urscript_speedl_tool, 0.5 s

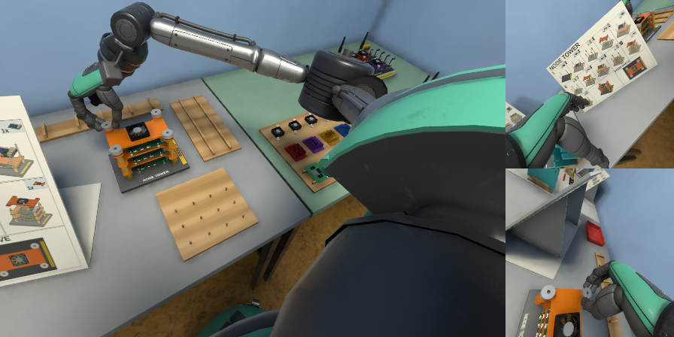R -274 364 391, -1 100 0, -100 -1 -7, 14, tips 15 33 124, 23 63 125, 6 62 124, -10 41 58, -21 40 53. L -495 270 -116, 0 100 0, 29 0 -96, 96, tips 15 12 123, 21 -106 124, 4 -106 125, -13 -107 122, -28 -104 102. Base. Head -46 46. Camera 484, 7 78 62, 100 -9 0

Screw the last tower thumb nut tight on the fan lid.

speedl(in_tool([0.002, 0.001, -0.002, 0.01, -0.02, 1.25]), a=5) # right
rq_move(254) # right
set_thumb([0.000, 0.000, 0.000]) # right
set_index([0.000, 0.000, 0.000]) # right
set_middle([0.000, 0.000, 0.000]) # right
set_ring([-0.001, 0.002, -0.004]) # right
set_little([0.000, 0.001, -0.002]) # right
speedl(in_tool([0.000, 0.000, 0.000, 0.00, 0.00, 0.00]), a=5) # left
rq_move(0) # left
set_thumb([0.000, 0.000, 0.000]) # left
set_index([0.000, 0.000, 0.000]) # left
set_middle([0.000, 0.000, 0.000]) # left
set_ring([0.000, 0.000, 0.000]) # left
set_little([0.000, 0.000, 0.000]) # left
set_base([0.000, 0.000, 0.000])
set_head([0.00, 0.00])
